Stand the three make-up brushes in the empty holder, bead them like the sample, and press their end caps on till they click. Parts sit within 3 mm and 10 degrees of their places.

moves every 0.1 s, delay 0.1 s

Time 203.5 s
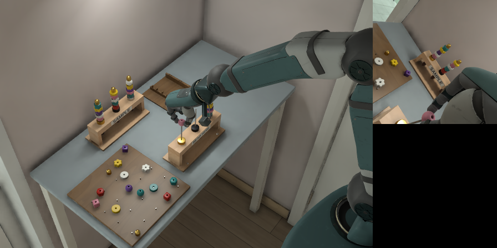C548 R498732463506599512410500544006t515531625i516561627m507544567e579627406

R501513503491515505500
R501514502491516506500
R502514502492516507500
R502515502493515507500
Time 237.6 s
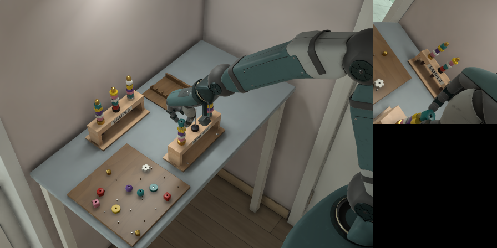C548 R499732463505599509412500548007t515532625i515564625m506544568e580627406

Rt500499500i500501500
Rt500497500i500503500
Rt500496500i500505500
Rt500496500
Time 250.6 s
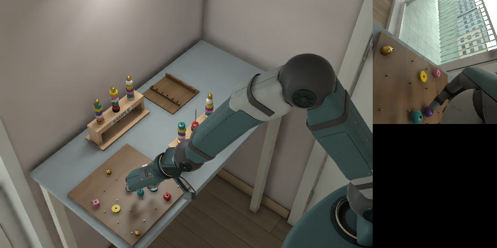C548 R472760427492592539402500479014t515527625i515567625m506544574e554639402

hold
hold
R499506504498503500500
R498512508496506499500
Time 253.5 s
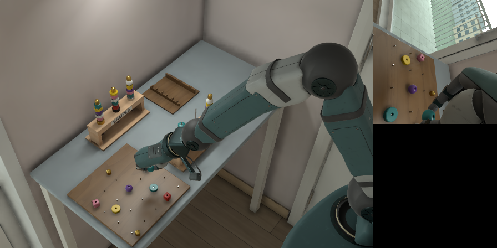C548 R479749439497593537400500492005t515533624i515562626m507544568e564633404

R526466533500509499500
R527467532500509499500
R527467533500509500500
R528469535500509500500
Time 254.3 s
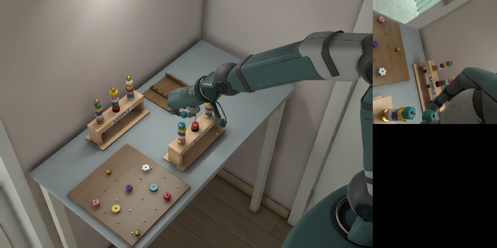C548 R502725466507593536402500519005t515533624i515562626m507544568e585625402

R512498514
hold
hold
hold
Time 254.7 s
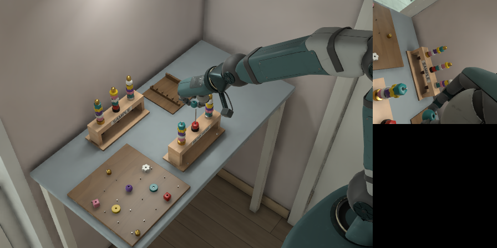C548 R507723472509593536403500525005t515533624i515562626m507544568e587624402

R503508507500502500500
R506515513500503500500
R505514511
R502508504500501500500
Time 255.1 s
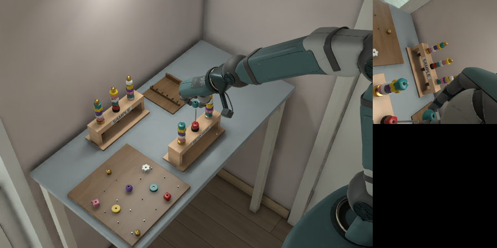C548 R508726475510593535404500527005t515533624i515562626m507544568e585625404

R501507500
R500509500
R500512501
R500513500500501500500
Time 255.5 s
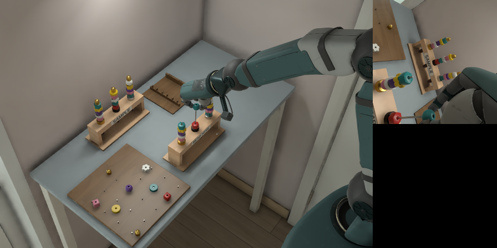C548 R509730476510593535404500528005t515533624i515562626m507544568e584626406

R501511501496505501500
R500506502492510503500
R500504502490513504500
R500504502490514505500
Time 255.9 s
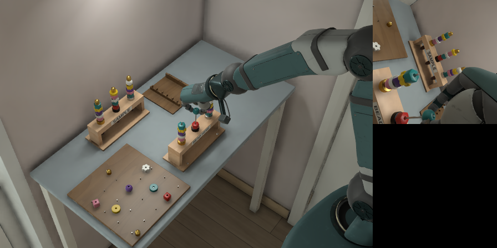C548 R509734476511595529406500534005t515533624i515562626m507544568e581627408

R500504502490515505500
R501505502490515505500
R501505502491515506500
R501505502492515507500
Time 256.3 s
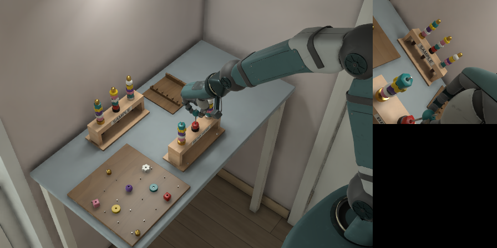C548 R509736476508599513415500553005t515533624i515562626m507544568e580628410

R502505502492515507500
R502506502492515507500
R502506502493515507500
R502507501494514507500
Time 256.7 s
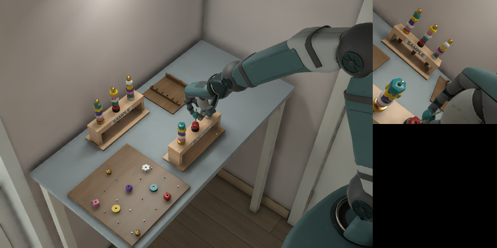C548 R509739476500600500429500571005t515533624i515562626m507544568e579628412

R501512500496510505500
R501517500498505503500t501504499i501495498m500500499
R500514501t500501500i500498500
Rt500499500i500501500m500500501
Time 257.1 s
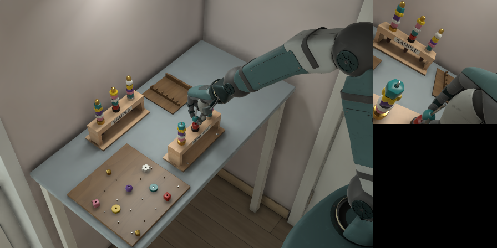C548 R509743476492599494440500580005t515533624i516562626m507544568e578630414

Rt500497500i500504500m500500501
Rt500495500i500505500
Rt500494500i499505500m500500502
Rt500496500i499503500
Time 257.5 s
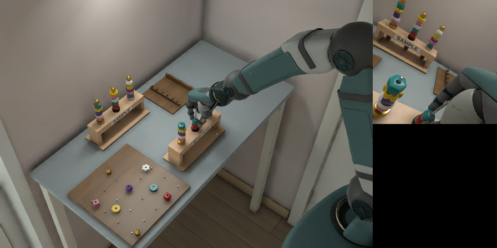C548 R509745477491599494440500580010t515530625i516565626m507544569e577630415

Rt500499500i500501500m500500502
Rm500500502
Ri500499500m499500502
Rm499500502
Rm500500502
Rm500500502
hold
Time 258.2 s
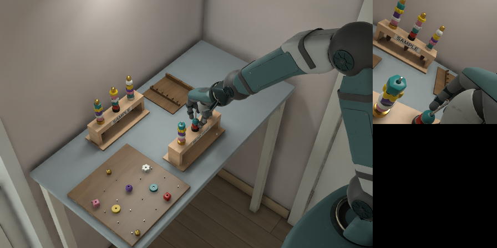C548 R509745477491599494440500580014t515526625i515568626m506544573e577630415

hold
R500489500t500498500i500501500
R500477499
R499466498
R495461496500499500500
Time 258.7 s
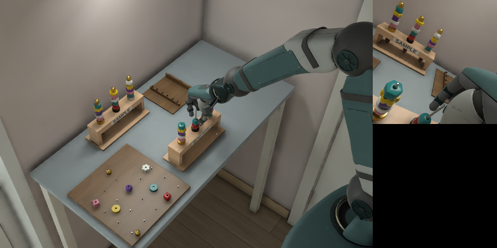C548 R509742477491599494440500580015t515526625i515568626m506544574e579629413

R482468489499497500500
R470480480499494501500
R462493474499492501500
R459504471499492501500
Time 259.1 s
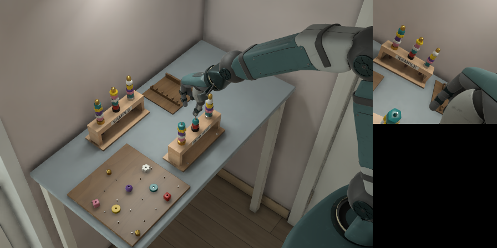C548 R502728472491599493437500577017t515525625i515568626m506544574e582626407

R463520473498493501500
R467535477499495502500
R472544480499495502500
R475546481499496501500
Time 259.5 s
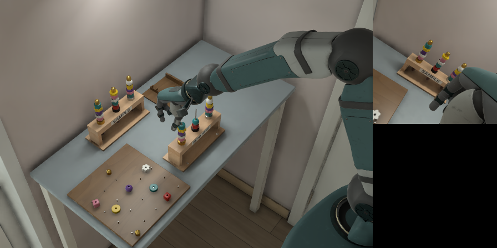C548 R488735462491599490429500571017t515525625i515568626m506544574e573630409

R476546482499496501500
R477544484499496501500
R482537486500497501500
R487526490500498501500
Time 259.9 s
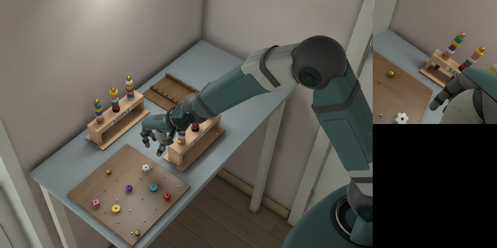C548 R479752455490599489425500567017t515525625i515568626m506544574e559638414

R493513494
hold
R500500499
hold
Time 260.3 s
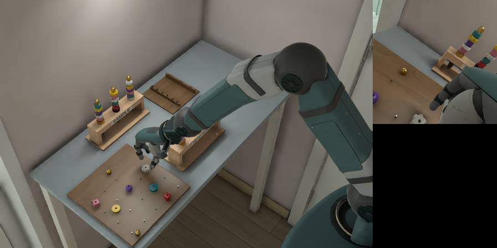C548 R474761452490599488424500565017t515525625i515568626m506544574e554642415

R500501500
R499506499500500500500
R498513497
R498516497500499500500
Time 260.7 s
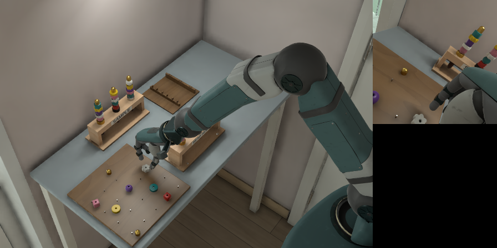C548 R474762452490599488424500565017t515525625i515568626m506544574e553643415

R498514498
R499508499
hold
hold
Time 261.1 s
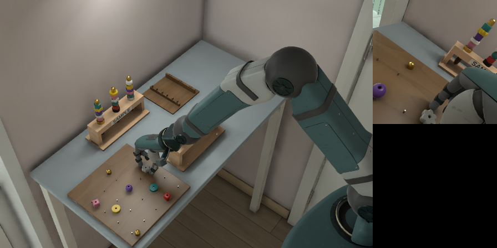C548 R473767451490599488423500564017t515524625i515568626m506544574e550646417

Rt500506500i500493500
hold
Rt500506500i500493500
Rt500501499i500496499
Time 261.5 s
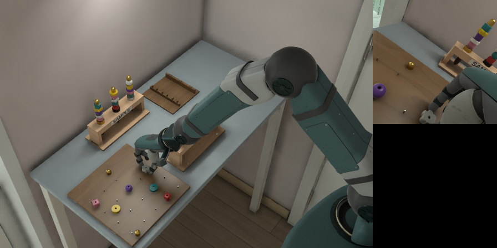C548 R473767451490599488423500564011t515528625i515564626m506544574e550646417

Rt501503499i501495498m500500499
Rm500500498
Rm500500497
hold
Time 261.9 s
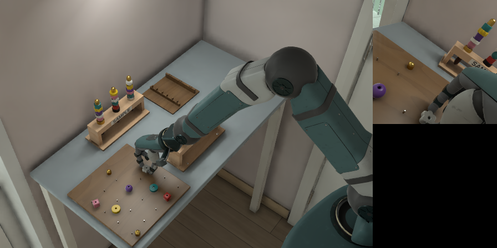C548 R473767451490599488423500564011t515528625i516562625m506544573e550646417

hold
R501489501
R503477502500501500500
R510464507500502500500
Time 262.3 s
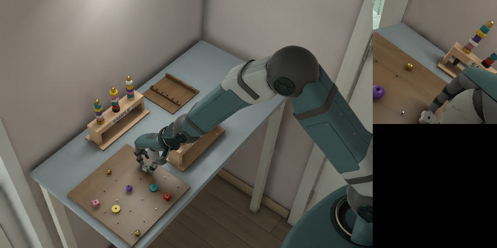C548 R473764451490599488423500564011t515527625i516562625m506544571e551645416

R518456512500504500500
R523453516500505500500
R525453518500506500500
R526454519500506500500
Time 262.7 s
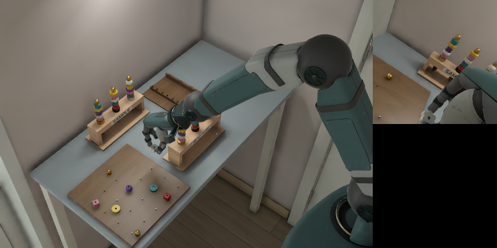C548 R481747456489599488427500569011t515527625i516562625m506544571e563636413

R527455520500506500500
R531460523500507499500
R535467526500509499500
R539476529500510500500
